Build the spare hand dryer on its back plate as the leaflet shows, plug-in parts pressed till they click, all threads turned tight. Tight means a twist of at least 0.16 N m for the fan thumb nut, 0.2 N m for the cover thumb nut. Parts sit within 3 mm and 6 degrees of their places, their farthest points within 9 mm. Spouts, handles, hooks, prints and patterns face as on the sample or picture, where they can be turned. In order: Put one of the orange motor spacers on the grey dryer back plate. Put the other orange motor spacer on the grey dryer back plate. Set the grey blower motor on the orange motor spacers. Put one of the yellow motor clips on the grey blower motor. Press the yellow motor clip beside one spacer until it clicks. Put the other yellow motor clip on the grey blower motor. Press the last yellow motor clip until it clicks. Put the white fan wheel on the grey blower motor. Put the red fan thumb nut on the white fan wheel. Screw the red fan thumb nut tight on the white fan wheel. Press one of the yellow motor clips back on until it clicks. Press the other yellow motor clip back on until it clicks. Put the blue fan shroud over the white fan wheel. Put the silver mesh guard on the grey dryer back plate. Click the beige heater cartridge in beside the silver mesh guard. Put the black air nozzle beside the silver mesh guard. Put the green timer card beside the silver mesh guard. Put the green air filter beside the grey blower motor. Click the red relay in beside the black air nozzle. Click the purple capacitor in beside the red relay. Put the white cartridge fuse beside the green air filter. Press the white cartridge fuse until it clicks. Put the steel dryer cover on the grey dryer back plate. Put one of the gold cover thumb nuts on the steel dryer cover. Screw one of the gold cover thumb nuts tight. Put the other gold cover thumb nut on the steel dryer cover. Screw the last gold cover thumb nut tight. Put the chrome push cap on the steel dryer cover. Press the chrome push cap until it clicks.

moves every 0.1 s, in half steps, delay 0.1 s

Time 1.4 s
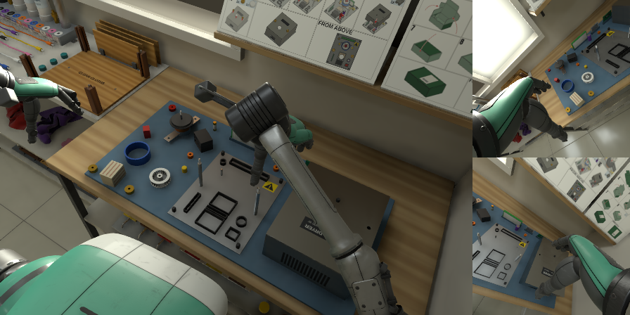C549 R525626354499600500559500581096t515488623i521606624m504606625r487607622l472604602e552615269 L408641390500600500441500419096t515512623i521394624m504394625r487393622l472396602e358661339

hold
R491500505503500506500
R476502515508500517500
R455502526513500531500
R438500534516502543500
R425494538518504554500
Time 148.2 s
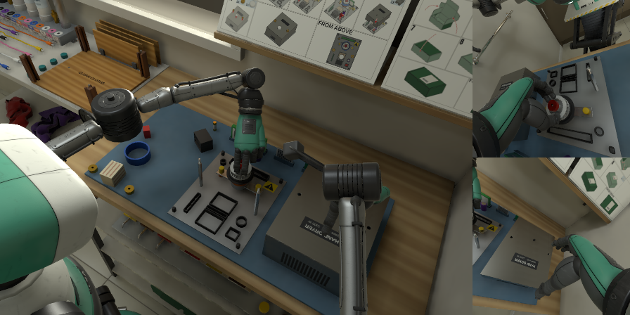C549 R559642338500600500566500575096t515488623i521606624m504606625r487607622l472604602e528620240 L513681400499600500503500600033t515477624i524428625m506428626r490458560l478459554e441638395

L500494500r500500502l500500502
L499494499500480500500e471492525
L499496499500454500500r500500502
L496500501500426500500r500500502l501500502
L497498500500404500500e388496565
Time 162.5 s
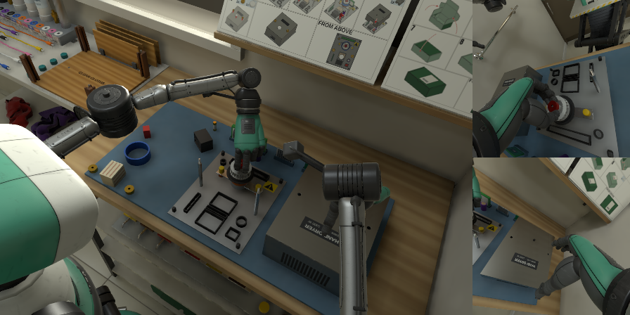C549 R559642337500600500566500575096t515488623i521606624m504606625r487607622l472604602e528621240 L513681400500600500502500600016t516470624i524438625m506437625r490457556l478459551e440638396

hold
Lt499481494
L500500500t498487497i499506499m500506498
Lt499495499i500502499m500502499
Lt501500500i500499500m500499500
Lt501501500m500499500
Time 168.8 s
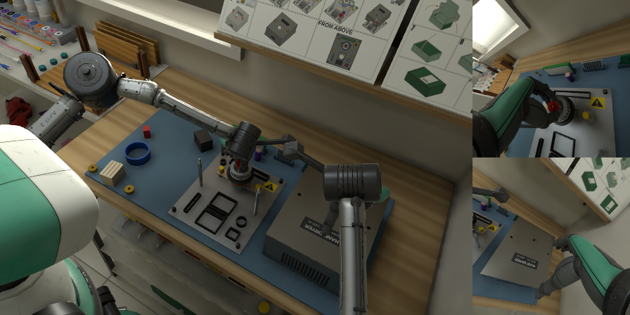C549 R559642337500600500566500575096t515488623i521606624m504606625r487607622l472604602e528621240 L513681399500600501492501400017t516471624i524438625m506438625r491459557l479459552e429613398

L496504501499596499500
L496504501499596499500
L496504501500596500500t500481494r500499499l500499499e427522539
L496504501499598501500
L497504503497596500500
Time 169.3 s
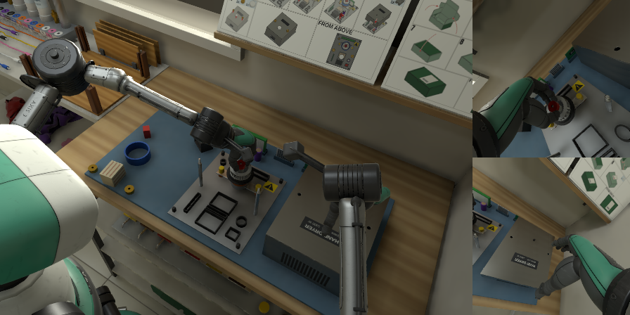C549 R559642337500600500566500575096t515488623i521606624m504606625r487607622l472604602e528621240 L513681399499600501420500441017t516471624i524438625m506439625r490458556l478458551e411617408

L497504503499592499500e463536522
L497504503499590499500
L499502501499588499500e494560517
L498502504499588499500
L498502504499590499500
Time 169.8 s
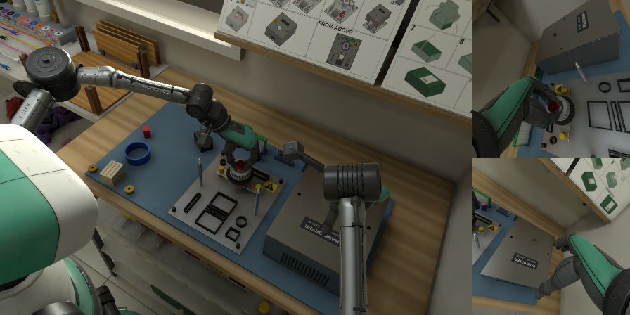C549 R559642337500600500566500575096t515488623i521606624m504606625r487607622l472604602e528621240 L513681399499600501400499510017t516471624i524438625m506439625r490458556l478458551e406626412

L500502503499594499500
L499502501499596501500
L499502501499598501500t498481494r500499500e581524472
L501502501499598499500
L501502501499594499500
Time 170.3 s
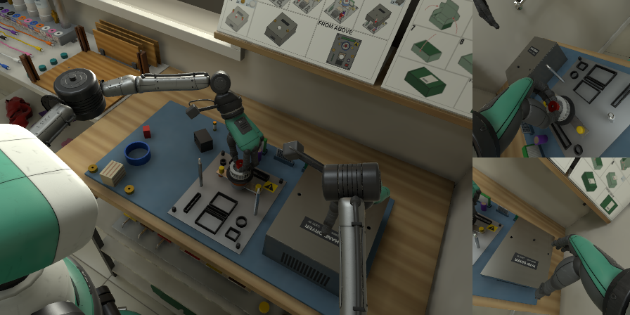C549 R559642337500600500566500575096t515488623i521606624m504606625r487607622l472604602e528621240 L513681400500600501447499585017t515471624i524438625m506439625r490457556l478458551e424637407

L500502500500582500500
L500502500501568501500e584492437
L500502500501542501500
hold
hold
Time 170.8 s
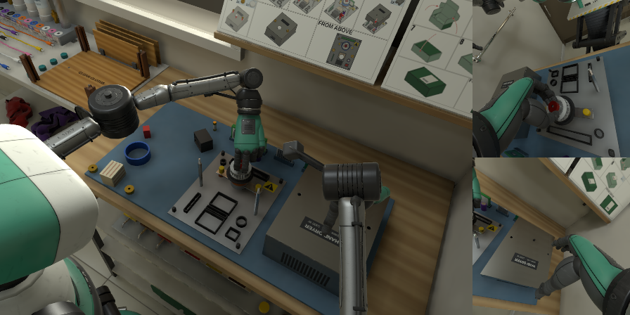C549 R559642337500600500566500575096t515488623i521606624m504606625r487607622l472604602e528621240 L513681400500600500501500600017t514471624i524438625m506439625r490457556l478458551e440637396

hold
L501500501t500484495i499508497m500508497
Lt500493498i500503499m500503499
Lt500501500i500499500m500499500
Lt500501500
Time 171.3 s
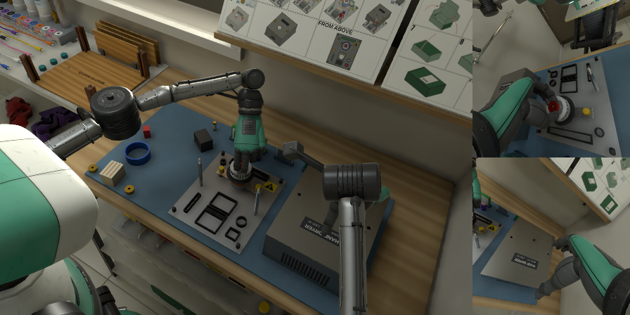C549 R559642337500600500566500575096t515488623i521606624m504606625r487607622l472604602e528621240 L513681400500600500502500600019t514472624i524437625m506438625r490457556l478458551e441637396

Lt500502500i500498500m500498500
Lt500502500i500498500m500498500
Lt500504500i500495500m500495500
Li500494500m500493500r500500503l500501501
Lt501503500r500502506l500502503
Lr500502504l500502505
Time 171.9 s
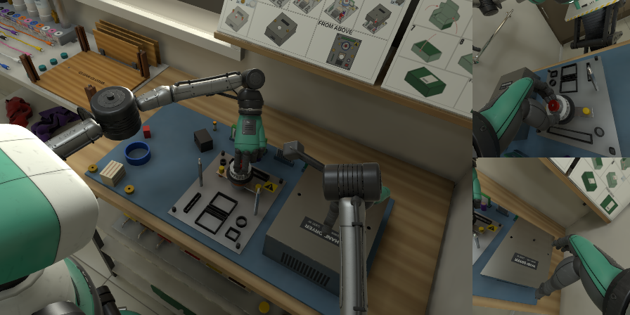C549 R559642337500600500566500575096t515488623i521606624m504606625r487607622l472604602e528621240 L513682400500600500502500600031t514476624i524430625m506430625r490457559l478459552e441637396

Lr500502506
L500496500r500501505l501501505
L500494500l501501504
L499494499500484500500l501501503
L499496499500462500500
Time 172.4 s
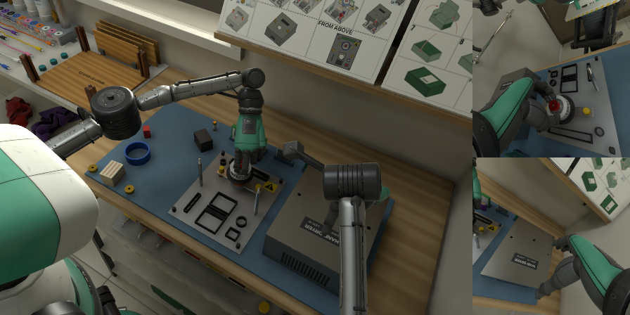C549 R559642337500600500566500575096t515488623i521606624m504606625r487607622l472604602e528621240 L513681400500600500498500600032t515477624i524430625m506429625r490459565l479461559e440637397

L496498501500436500500l500500501e423494559
L496500501500420500500
L497500500500410500500
L497500497499410499500e408484540
L497498497499420499500
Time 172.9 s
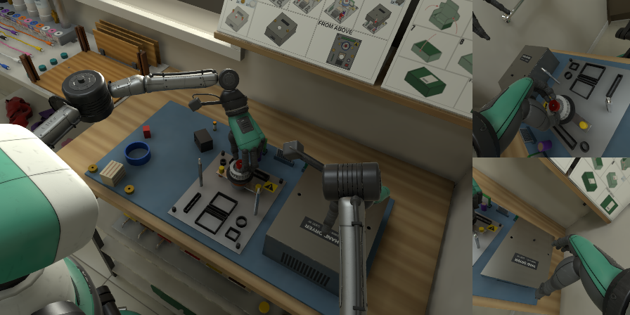C549 R559642338500600500566500575096t515488623i521606624m504606625r487607622l472604602e528621240 L513681400499600501435499576032t515477624i524430625m506429625r490459566l478461560e418635410

L499498499499436499500
L500500497499460499500
hold
L500500500
Lt500499500i500501500m500502500
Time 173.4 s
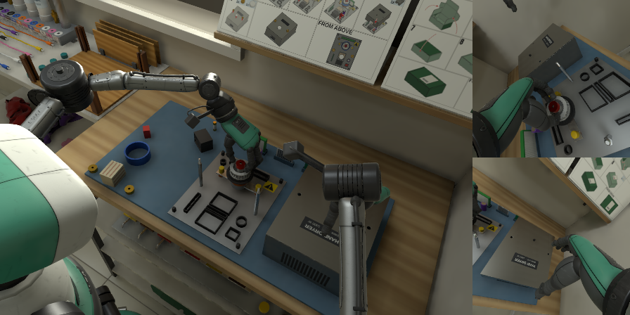C549 R559642338500600500566500575096t515488623i521606624m504606625r487607622l472604602e528620240 L513681399500600500415500552032t515477624i524430625m506429625r490459566l478461560e410632412

Lt500496500i500504500m500505500
hold
Lt500496500i500504500m500505500
Lt500496500i500504500m500505500
Li500504500m500505500
Lt500497500i500504500m501500500
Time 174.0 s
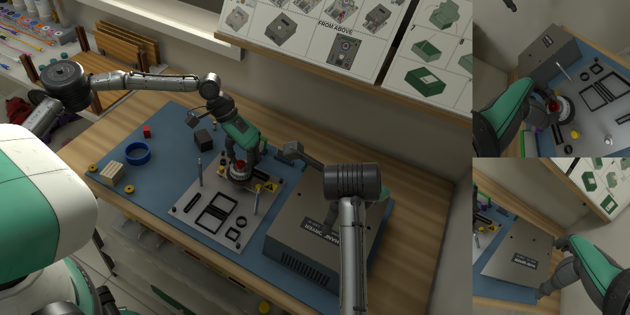C549 R559642337500600500566500575096t515488623i521606624m504606625r487607622l472604602e528620240 L513681399500600500415500552021t515472624i524435625m506436626r490459566l478461560e410632412

Lt500501500i500504500
Lt500499500i499500500m500502499
Lt500493498i499502499m500506498l500500499
Lt501485496i499506498m499509497r500500497l501500497
Lt502483495i499508498m499509497
Li499508498r500500497
L500502500t501484495m500509496r500500497l501499498
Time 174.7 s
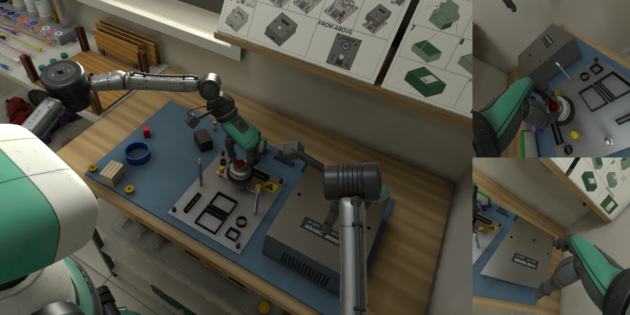C549 R559642337500600500566500575096t515488623i521606624m504606625r487607622l472604602e528620240 L513681399500600500415500552017t515470624i524438625m506437625r490460563l479461557e410632412

L500506500m500510496l501499498
L499506501501518501500t501483495r500500497l500500498
L499504501501540501500t501481494i498508497r500500497l500500498
L500504503500564500500m500510496l500500498e553518486
L500504503500580500500r500499497l500499498
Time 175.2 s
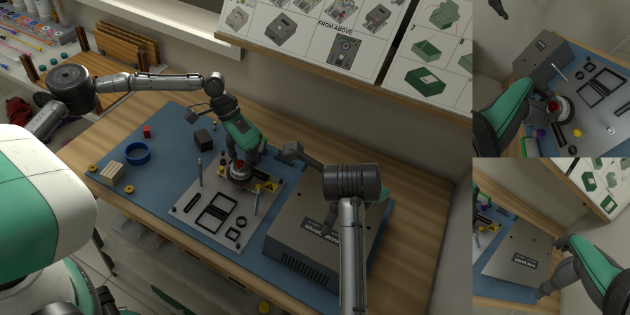C549 R559642337500600500566500575096t515488623i521606624m504606625r487607622l472604602e528621240 L513681400500600500431500572017t515470624i523438625m506437625r490460559l479460553e416635411

L501504501500590500500l500499498
L501504501500590500500e602508448
L500504500500580500500
L500504500500566500500r499499499l500499499
L500504500500542500500
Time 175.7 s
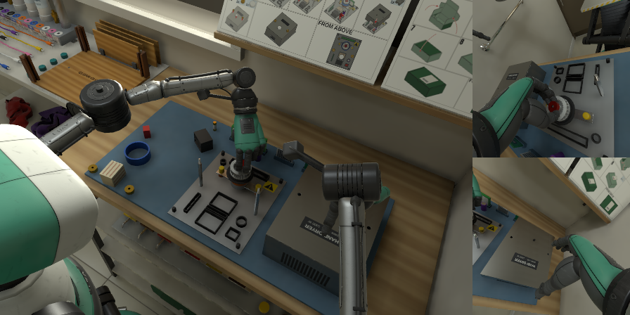C549 R559642337500600500566500575096t515488623i521606624m504606625r487607622l472604602e528621240 L513681400500600500495500600017t516470624i523438625m507438625r490459557l479459551e438637398

hold
L501504501501504501500
hold
hold
L500504500t499484495i499507498m499508497r500499500
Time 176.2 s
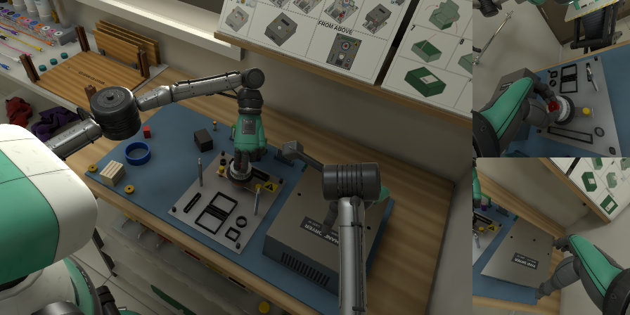C549 R559642337500600500566500575096t515488623i521606624m504606625r487607622l472604602e528621240 L513681400500600500503500600017t516470624i523438625m507438625r490458556l478458551e441637395

Lt499493498i500503499m500504499
Lt500501500i500499500m500499500r500501500
Lt500501500r500501500
Lt500502500i500498500m500498500
Lt500502500i500498500m500498500
Lt500504500i500495500m500495500l500500501
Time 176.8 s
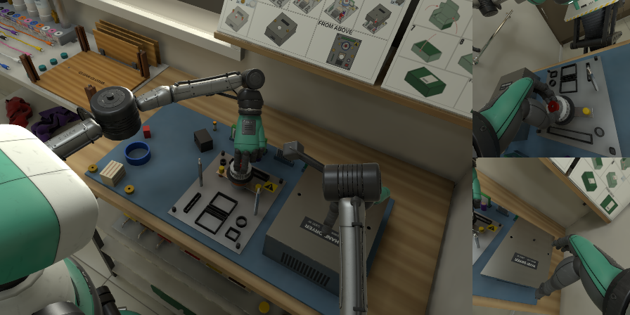C549 R559642337500600500566500575096t515488623i521606624m504606625r487607622l472604602e528621240 L513682400500600500503500600021t516473624i523436625m506436625r490458556l478458551e441637396

Lt500505500i500493500m500492500r500502503l500501501
Lr500501506l501502505
Lt499504500m500497500r500501505l500501504
Ll501502504
L500496500m500501500r500500502l501502503
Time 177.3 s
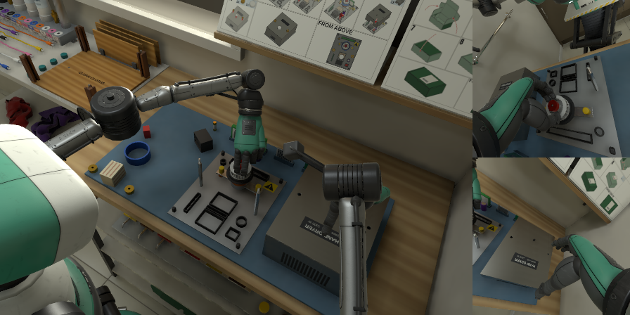C549 R559642337500600500566500575096t515488623i521606624m504606625r487607622l472604602e528621240 L513682400500600500503500600034t515478624i523429625m506428625r490460561l478460555e441637396

L500492500500498500500t500499500r500500502l501501503
L500492500500480500500r500500502
L499496499500454500500r500500502e442494547
L496500501500426500500r500500502l500500501
L496500501500406500500r500500502l500500501
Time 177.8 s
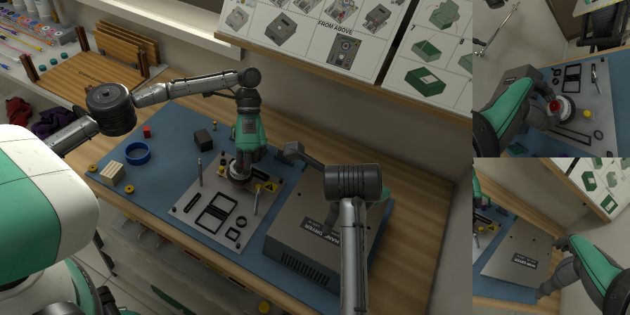C549 R559642337500600500566500575096t515488623i521606624m504606625r487607622l472604602e528621240 L513681400499600501481499598033t515477624i523429625m506429625r490460564l479461558e431636403

L496500498500396500500e388486554
L497498497499392499500
L499498496499394499500e415462523
L500498497500400497500e436446508
L499500499501404499500
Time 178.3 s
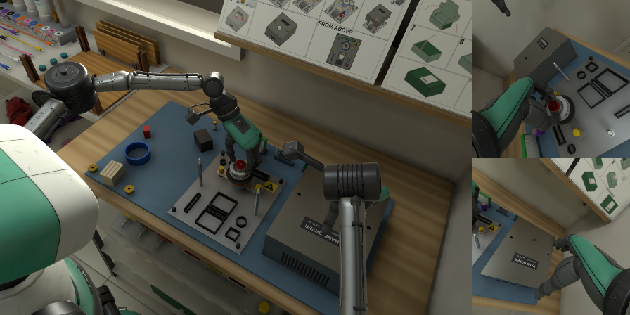C549 R559642338500600500566500575096t515488623i521606624m504606625r487607622l472604602e528621240 L513681400499600500410499544033t515477624i523429625m506429625r490460566l479461559e408628412

L499500499500408500500e481438488
L500500497500410500500
L501500499500410500500e516464485
L500500500500406500500e531484487
L500500500500400500500
